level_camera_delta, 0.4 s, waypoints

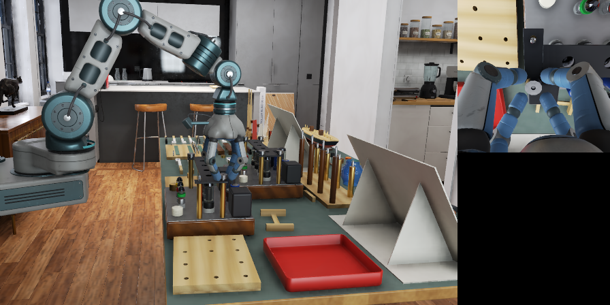R -8 288 1092, 0 100 0, 58 0 81, 34, tips 0 -27 158, 27 0 158, 0 26 158, -26 0 157. Base. Camera 470, 0 21 98, 100 -2 0

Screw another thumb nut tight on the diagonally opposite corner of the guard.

R500500501500399500499t500500500i500500499m500500500r500500500 B500500500
